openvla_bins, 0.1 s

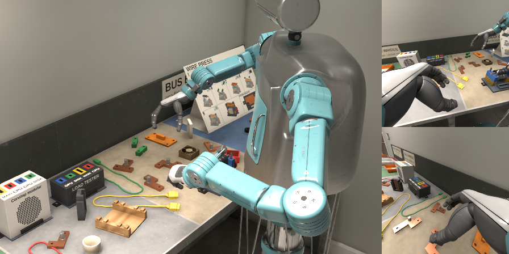R -88 -1 1904, -14 99 -6, -97 -12 23, 76, tips 15 2 125, 24 92 126, 7 93 125. L -1 169 1491, 26 51 82, 88 22 -42, 44, tips 15 -17 125, 23 -77 126, 6 -76 126. Base. Camera 1002, 1 -90 -44

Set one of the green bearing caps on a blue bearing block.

123 127 135 129 141 132 201 128 128 128 128 128 128 128 128 128 128 128 128 128 128 128 118 128 128 128 128 128 128 128 128 128 128 128 128
